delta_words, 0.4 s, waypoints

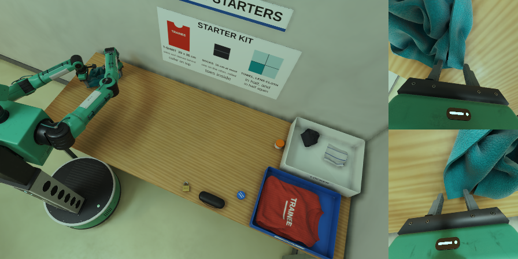R -542 1452 1273, -1 100 0, -91 -1 41, 51. L -743 1444 1177, 0 100 0, 11 0 -99, 52. Base. Camera 2303, 2 88 48, 100 -3 0

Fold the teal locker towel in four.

R left 1 down 21 tipaway 0 L down 20 near 1 tipaway 0 close 3 B500500500
